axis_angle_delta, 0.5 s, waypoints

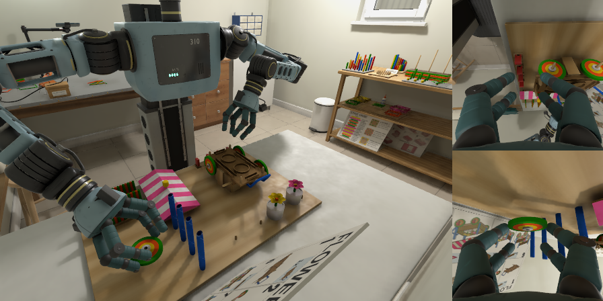R 526 -313 73, 58 49 -65, -66 75 -3, 56, tips 18 -36 131, 19 36 131, -19 29 130, -19 -30 130. L 302 60 105, 4 -53 -84, 100 -2 5, 38, tips 19 27 131, 19 -27 131, -19 -27 131, -19 27 131. Base. Camera 829 -360 429, -69 51 -51, 59 80 0

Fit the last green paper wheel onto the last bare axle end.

right position: -2.3 4.6 8.8; rotation: -0.52 -0.41 0.75 44.2; gripper: 4.1; thumb: 0.0 0.4 0.0; index: 0.0 -0.7 -0.1; middle: 0.0 0.0 0.0; ring: 0.0 0.0 0.0
left position: 0.0 0.0 0.0; thumb: 0.0 0.0 0.0; index: 0.0 0.0 0.0; middle: 0.0 0.0 0.0; ring: 0.0 -0.1 0.0
base: 0.0 0.0 0.0
